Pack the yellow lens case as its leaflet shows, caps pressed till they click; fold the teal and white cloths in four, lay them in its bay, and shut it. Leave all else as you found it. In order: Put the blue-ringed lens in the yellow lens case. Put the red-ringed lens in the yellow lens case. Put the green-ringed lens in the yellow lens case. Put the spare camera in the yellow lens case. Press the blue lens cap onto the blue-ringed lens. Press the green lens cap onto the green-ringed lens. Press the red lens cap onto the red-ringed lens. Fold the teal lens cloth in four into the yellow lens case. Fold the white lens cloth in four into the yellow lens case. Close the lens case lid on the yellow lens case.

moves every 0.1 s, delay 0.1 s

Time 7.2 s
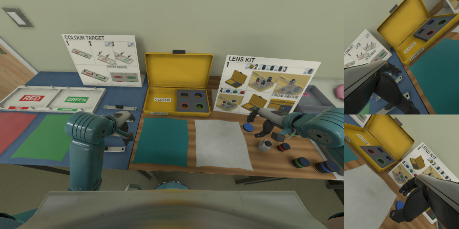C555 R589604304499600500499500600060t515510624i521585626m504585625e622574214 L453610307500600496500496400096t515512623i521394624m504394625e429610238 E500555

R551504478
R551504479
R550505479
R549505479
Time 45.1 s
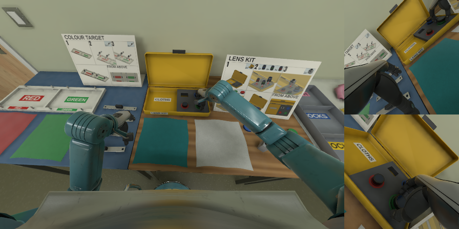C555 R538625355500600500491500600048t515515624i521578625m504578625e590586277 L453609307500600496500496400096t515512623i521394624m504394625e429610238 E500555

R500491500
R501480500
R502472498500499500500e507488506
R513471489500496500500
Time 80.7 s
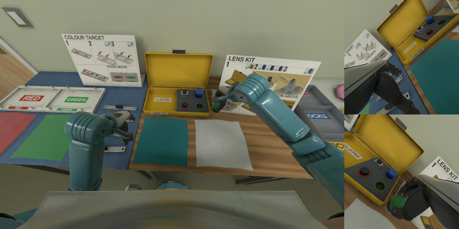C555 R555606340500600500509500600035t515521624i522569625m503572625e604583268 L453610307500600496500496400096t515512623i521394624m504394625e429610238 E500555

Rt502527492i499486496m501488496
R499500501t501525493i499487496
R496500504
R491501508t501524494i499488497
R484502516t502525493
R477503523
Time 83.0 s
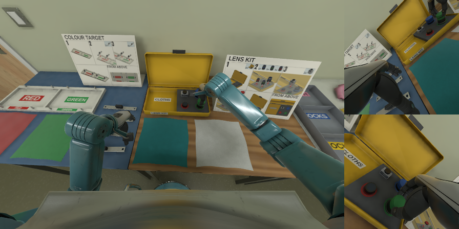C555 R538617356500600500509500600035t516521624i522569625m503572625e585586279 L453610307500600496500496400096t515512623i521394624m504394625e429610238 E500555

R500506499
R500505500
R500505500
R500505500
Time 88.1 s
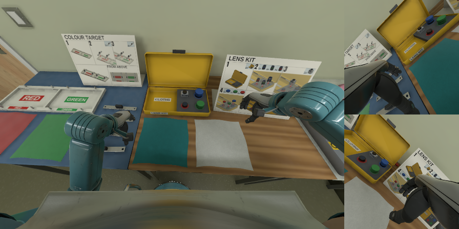C555 R576595318500600501509499600055t515512624i521581625m504582625e625568245 L453609307500600496500496400096t515512623i521394624m504394625e429610238 E500555

hold
hold
R501501502
R503503504501500500500e503494499
R506504507502500500500e506488497
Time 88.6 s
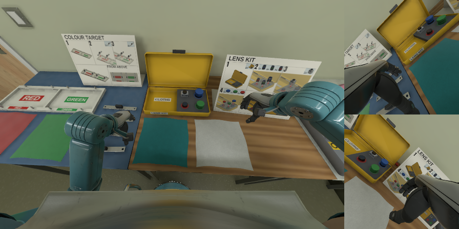C555 R576596319500600501509499600055t515512624i521581625m504582625e626567245 L453609307500600496500496400096t515512623i521394624m504394625e429610238 E500555

R509506509503500500500e507484495
R511508510503499500500e508482494
R515509512504499500500e510478493
R520510512505499500500e510473492
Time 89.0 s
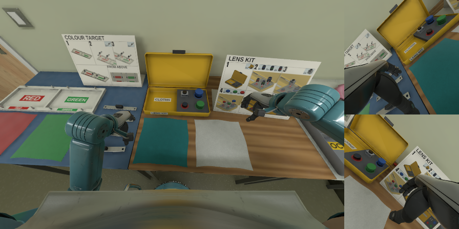C555 R581599324500600505508495600055t515512624i521581625m504582625e629560243 L453610307500600496500496400096t515512623i521394624m504394625e429610238 E500555

R524510512505499500500e511469490
R529510510505499500500e510465490
R534509508506498500500e509461488
R538508504506497499500
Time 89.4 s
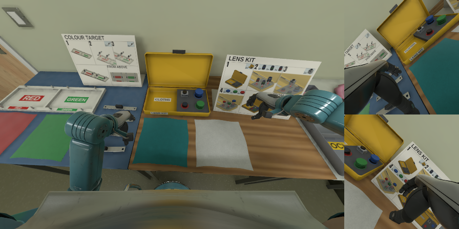C555 R593603328500599513506487599055t515512624i521581625m504582625e633545239 L453609307500600496500496400096t515512623i521394624m504394625e429610238 E500555

R542505500505496499500
R546501496504495499500e501454490 Le500499500
R549497491503495499500
R551491485502495499500
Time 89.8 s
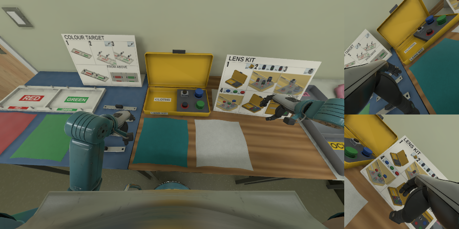C555 R613604327501598519499481598055t515512624i521581625m504582625e634526235 L453609307500600496500496400096t515512623i521394624m504394625e429610238 E500555

R551486479501494498500
R549479474500493498500
R546474469498493499500e484453494
R543469466496494499500e482456496
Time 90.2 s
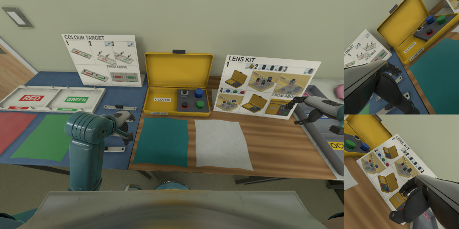C555 R634596316502598519489481598055t515512624i521581625m504582625e629507231 L453610307500600496500496400096t515512623i521394624m504394625e429610238 E500555

R538466464495494499500
R532463463494495500500
R527461463494495500500
R521461464493496500500
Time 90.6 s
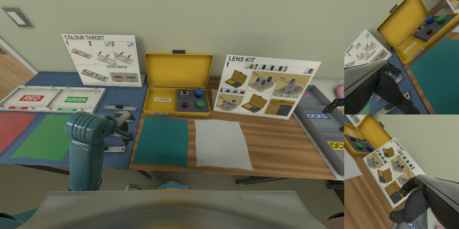C555 R648580300501599512481488598055t515512624i521581625m504582625e621491229 L453610307500600496500496400096t515512623i521394624m504394625e429610238 E500555

R516463466493497501500
R512466470494498501500
R508471475495498501500
R505476480496499500500
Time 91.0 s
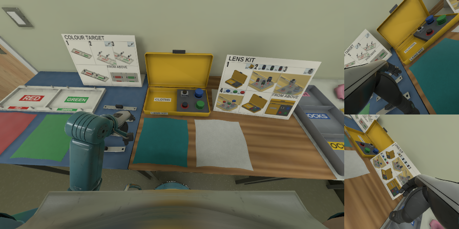C555 R654566287500600504478496597055t515512624i521581625m504582625e613482227 L453610307500600496500496400096t515512623i521394624m504394625e429610238 E500555

R503482485496499500500
R501488491
R501495496
hold
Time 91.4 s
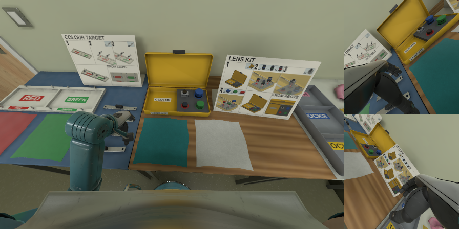C555 R655560282501600500477500597055t515512624i521581625m504582625e610479227 L453610307500600496500496400096t515512623i521394624m504394625e429610238 E500555

hold
hold
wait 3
B500498505
B500495514
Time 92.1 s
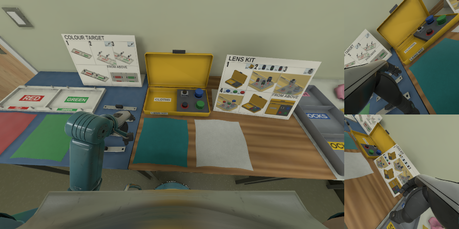C555 R655560282500600500477500597055t515512624i521581625m504582625e610479227 L453610307500600496500496400096t515512623i521394624m504394625e429610237 E500555

B500491523
B499487531
R500500500 B499484539
B500481547
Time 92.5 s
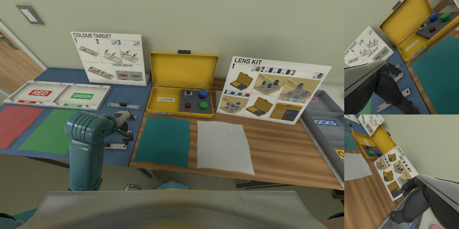C555 R655560282500600500477500597055t515512624i521581625m504582625e611479229 L453610307500600496500496400096t515512623i521394624m504394625e429610236 E500555

B500479554
B500477560
B500474565
B500472570
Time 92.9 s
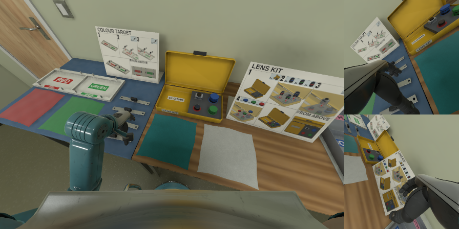C555 R655560282500600500477500597055t515512624i521581625m504582625e611479230 L453610307500600496500496400096t515512623i521394624m504394625e430610236 E500555

B500471574
B500470577
B500469579
B501468580
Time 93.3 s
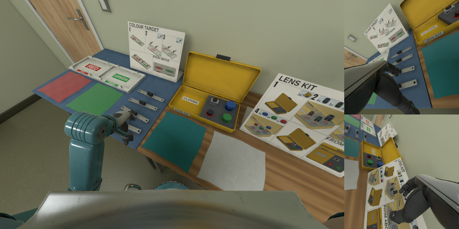C555 R655560282500600500477500597055t515512624i521581625m504582625e611479230 L453610307500600496500496400096t515512623i521394624m504394625e430610235 E500555

B501468579
B500469578
B500470576
B500472573
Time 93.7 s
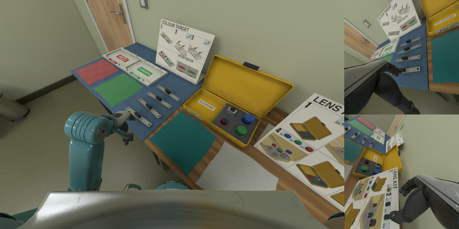C555 R655560282500600500477500597055t515512624i521581625m504582625e611479230 L453610307500600496500496400096t515512623i521394624m504394625e430610235 E500555

B500473569
B500475564
B500477557
B500480551
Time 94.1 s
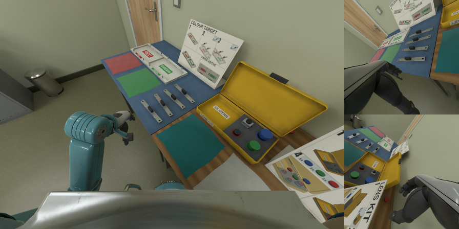C555 R655560282500600500477500597055t515512624i521581625m504582625e611479229 L453610307500600496500496400096t515512623i521394624m504394625e429610236 E500555

B500483544
B500486536
B499489528
B499492520
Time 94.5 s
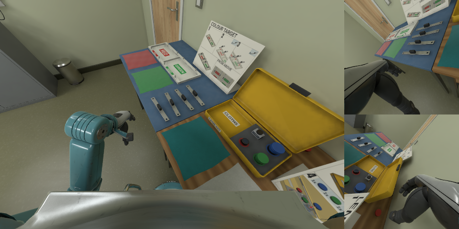C555 R655560282500600500477500597055t515512624i521581625m504582625e610479228 L453610307500600496500496400096t515512623i521394624m504394625e429610237 E500555

B500496511
hold
hold
hold
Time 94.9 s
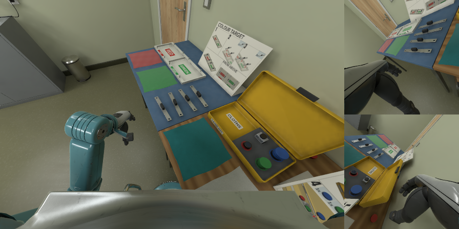C555 R655560282500600500477500597055t515512624i521581625m504582625e610479227 L453610307500600496500496400096t515512623i521394624m504394625e429610238 E500555

hold
hold
hold
R501504501i500501500m500501500
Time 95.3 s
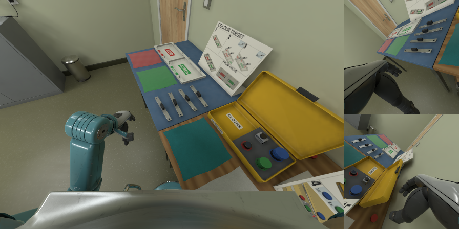C555 R655560282500600500477500597055t515512624i521581625m504582625e610479227 L453610307500600496500496400096t515512623i521394624m504394625e429610238 E500555

R503510502
R506519503500501501500
R509528505500502500500
R513537507500502500500
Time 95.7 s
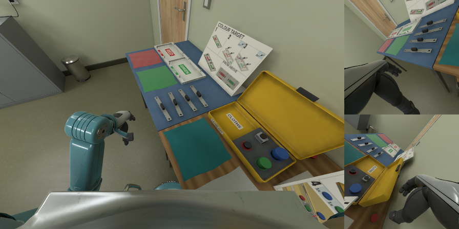C555 R657568283500600500478500598056t515512624i521582625m504582625e614483228 L453610307500600496500496400096t515512623i521394624m504394625e429610238 E500555

R515544507500503500500
R515548506500503500500
R513549505500502499500
R508550504
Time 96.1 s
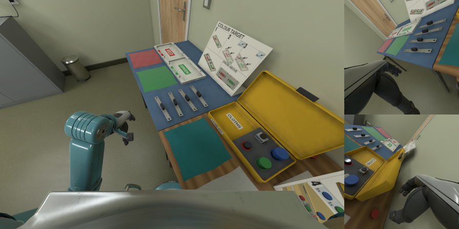C555 R663587286499600500482500598056t515512624i521582625m504582625e624497231 L453610307500600496500496400096t515512623i521394624m504394625e429610238 E500555

R503551503
R499551502
R497551502
R497550502
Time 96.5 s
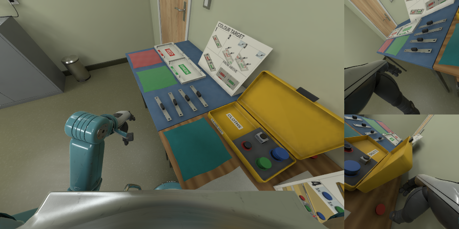C555 R663609287500600500482500598056t515512624i521582625m504582625e631512232 L453610307500600496500496400096t515512623i521394624m504394625e429610238 E500555

R497547501
R497540501
R498531501
R499519500
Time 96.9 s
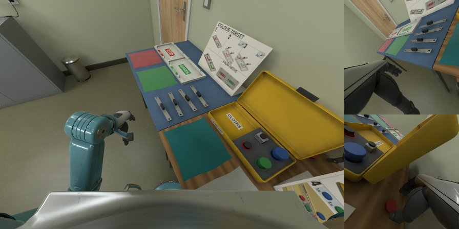C555 R662627288500600500482500598056t515512624i521582625m504582625e634526233 L453610307500600496500496400096t515512623i521394624m504394625e429610238 E500555

R499510500
R499504500
R500502500500499500500
hold
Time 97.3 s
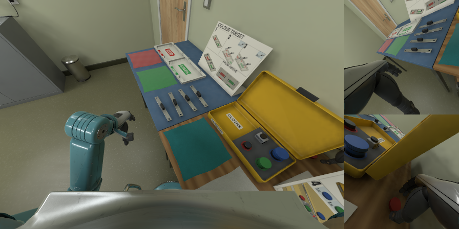C555 R662629288500600500481500598056t515512624i521582625m504582625e634528233 L453610307500600496500496400096t515512623i521394624m504394625e429610238 E500555

hold
hold
R500505500
R500509500t500503500i500497500m500498500
R500512500t500505500i500495500m500495500
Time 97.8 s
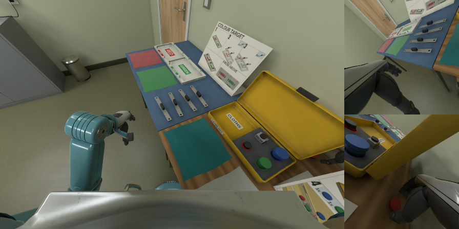C555 R662631288500600500481500598055t515512624i521582625m504582625e634530233 L453610307500600496500496400096t515512623i521394624m504394625e429610238 E500555

R500511500500501500500t500504500
Rt500504500m500499500
R500502500t501512499i500493499m500497500
Rt501516498i500490499m500496500
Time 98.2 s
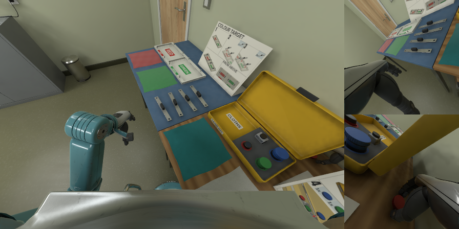C555 R662634288500600500482500598046t515517624i521577625m504578625e635533234 L453610307500600496500496400096t515512623i521394624m504394625e429610238 E500555

Rt502523495i500486498m500492499
Rt502524493i500484496m500490498
Rt502523493i499482496m500490498
Ri499482495m500490498
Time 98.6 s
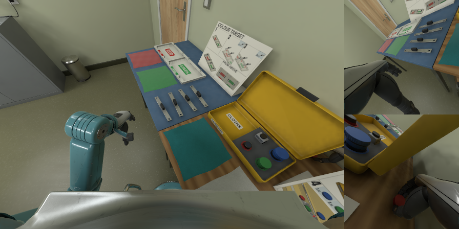C555 R662634288500600500482500598030t516527623i521571625m504573625e635533234 L453610307500600496500496400096t515512623i521394624m504394625e429610238 E500555

Rt502524492i499482495
hold
hold
R501496499
R502490497
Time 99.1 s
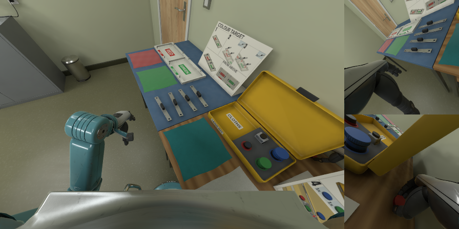C555 R662634288500600500482500598029t515527624i521570625m504572625e635532234 L453610307500600496500496400096t515512623i521394624m504394625e429610238 E500555

R504480494t501518495i499487497m501493498
R505471492t501516495i499488497m501494498
R507461489
R507454487i500488497
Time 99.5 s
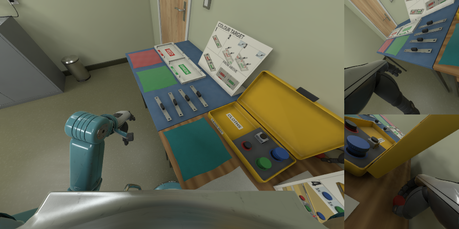C555 R663626285500600500482500598030t515526624i521570625m504572625e634525233 L453610307500600496500496400096t515512623i521394624m504394625e429610238 E500555

R506450490t502518495i500487497m500493498
R503448495
R501448498t502521494i499485496
R500448499t502524492i499484495m500492497
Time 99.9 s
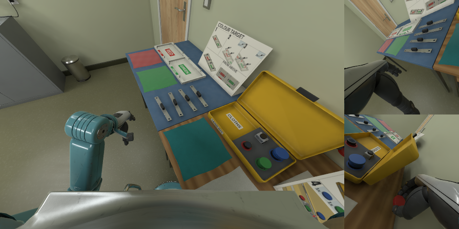C555 R666603281501600500482500598030t516526624i521570625m504572625e628505231 L453610307500600496500496400096t515512623i521394624m504394625e429610238 E500555

R500447500t502525492i499483495m500491498
R500447500t502522493i499485496m500492498
R500448500t502520495i499487497m501493499
R500450500t502521494i500486496m501493498
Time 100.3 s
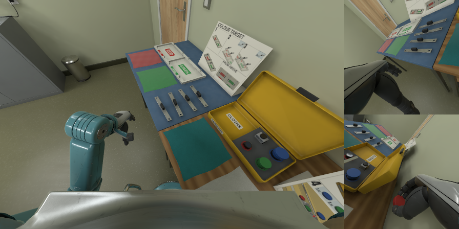C555 R666580281500600500482500598030t515526624i521569625m504572625e621491231 L453610307500600496500496400096t515512623i521394624m504394625e429610238 E500555

R500456500t501519495i500488497m501494498
R500464500t501517495
R501475500i499489497
R501485500
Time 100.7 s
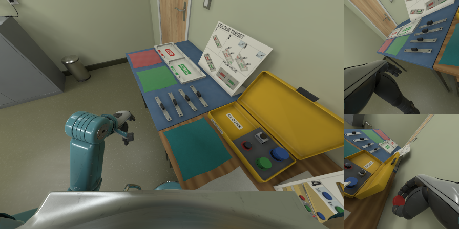C555 R666563281500600500482500598030t515526624i521569625m504572625e615484231 L453610307500600496500496400096t515512623i521394624m504394625e429610238 E500555

R500494501
R500498501
R500500500
hold
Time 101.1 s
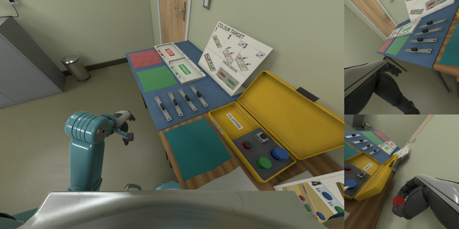C555 R666560281500600500482500598030t515526624i521570625m504572625e615484231 L453610307500600496500496400096t515512623i521394624m504394625e429610238 E500555

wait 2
B500501498
B500503492
B500507483
B501511473
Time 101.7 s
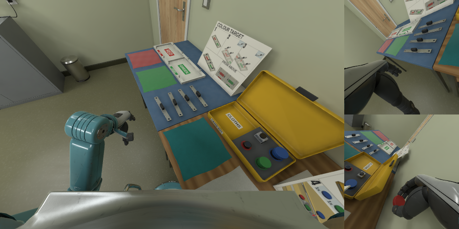C555 R666560281500600500482500598030t515526624i521570625m504572625e614484230 L453610307500600496500496400096t515512623i521394624m504394625e428610238 E500555

B501514465
B502517457
B502521450
B502523443
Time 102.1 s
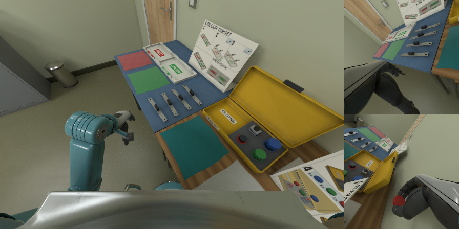C555 R666560281500600500482500598030t515526624i521570625m504572625e614484229 L453610307500600496500496400096t515512623i521394624m504394625e428610239 E500555

B503525437
B503527432
B503529428
B504531424
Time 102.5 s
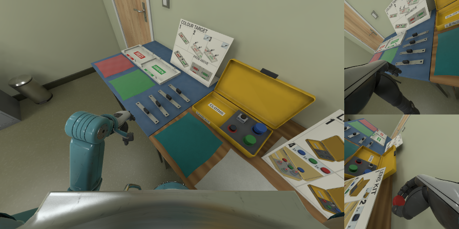C555 R666560281500600500482500598030t515526624i521570625m504572625e613484228 L453610307500600496500496400096t515512623i521394624m504394625e428610240 E500555

B504532422
B504532421
B504531421
B504531421
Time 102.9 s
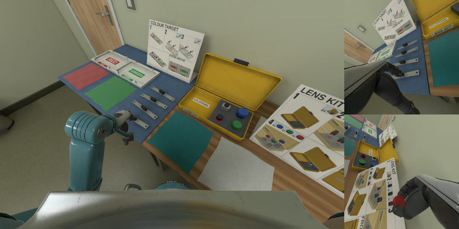C555 R666560281500600500482500598030t515526624i521570625m504572625e614484228 L453610307500600496500496400096t515512623i521394624m504394625e428610240 E500555

B504531423
B503530426
B503528429
B503526434
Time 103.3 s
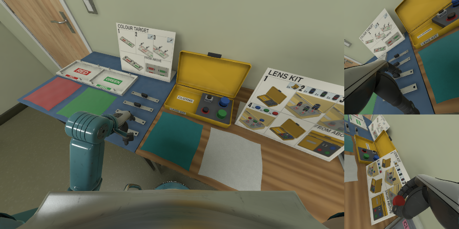C555 R666560281500600500482500598030t515526624i521570625m504572625e614484228 L453610307500600496500496400096t515512623i521394624m504394625e428610240 E500555

B503524440
B502522447
B502519453
B501516461
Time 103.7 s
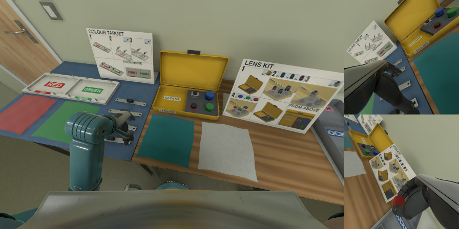C555 R666560281500600500482500598030t515526624i521570625m504572625e614484229 L453610307500600496500496400096t515512623i521394624m504394625e428610239 E500555

B501512469
B501509478
B500505487
hold
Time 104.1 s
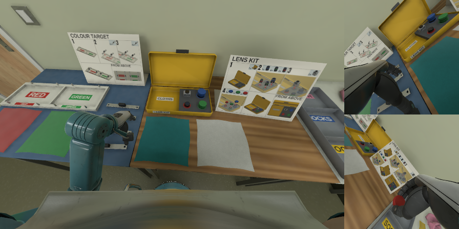C555 R666560281500600500482500598030t515526624i521570625m504572625e615484231 L453610307500600496500496400096t515512623i521394624m504394625e429610238 E500555

hold
hold
hold
hold
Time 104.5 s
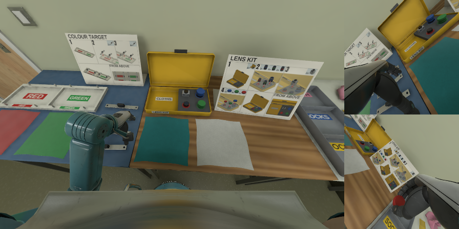C555 R666560281500600500482500598030t515526624i521570625m504572625e615484231 L453610307500600496500496400096t515512623i521394624m504394625e429610238 E500555

hold
hold
R496502502
R490504504500501500500
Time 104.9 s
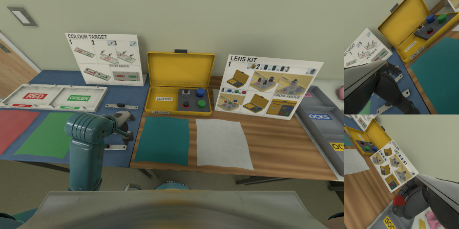C555 R665561282500600500482500598030t515526624i521570625m504572625e615484231 L453610307500600496500496400096t515512623i521394624m504394625e429610238 E500555

R481508507500503500500
R472512511500504500500
R464516514500505500500
R458519517500505500500t502520494i499486496m500493498
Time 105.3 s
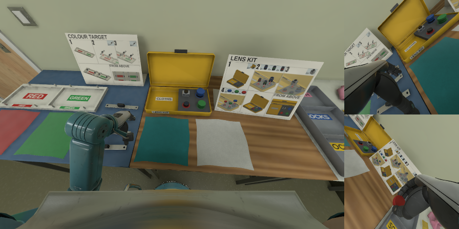C555 R654565286500600500487500599030t515526624i521570625m504572625e610479231 L453610307500600496500496400096t515512623i521394624m504394625e429610238 E500555

R454520518500506500500t503523493i499485496m500492498e491492492
R453520518500506500500t503525492i499483495m500491497e495496492
R454520518500505500500
R455520520500504500500
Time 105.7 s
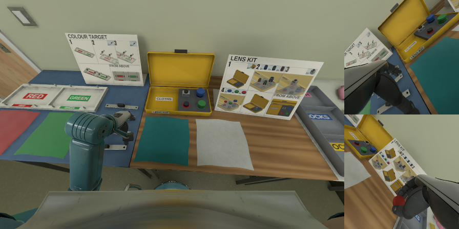C555 R635574294500600500496500600029t516526624i521569625m504572625e607477229 L453610307500600496500496400096t515512623i521394624m504394625e429610238 E500555

R455520521501503501500
R455520521
R456520522
R456521524500499500500
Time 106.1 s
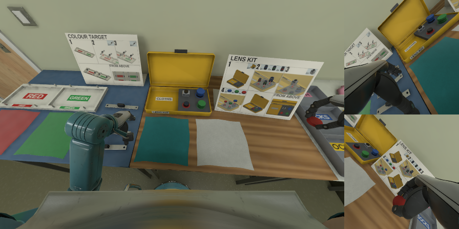C555 R615583303500600500499500600029t516526624i521569625m504572625e612481232 L453610307500600496500496400096t515512623i521394624m504394625e429610238 E500555

R457521525500497500500
R457520525500496500500
R458520526501495500500
R458520527501494500500
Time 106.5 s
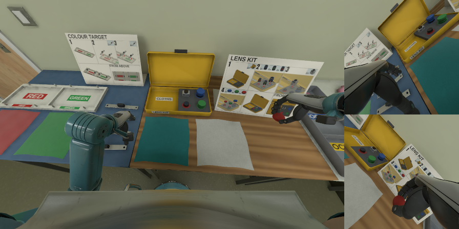C555 R597592313500600499493501600029t516526624i521569625m504572625e619491244 L453610307500600496500496400096t515512623i521394624m504394625e429610238 E500555

R458518528501494500500
R457517528500495500500t501525492
R457515527500496501500
R456514527501496501500e483516546
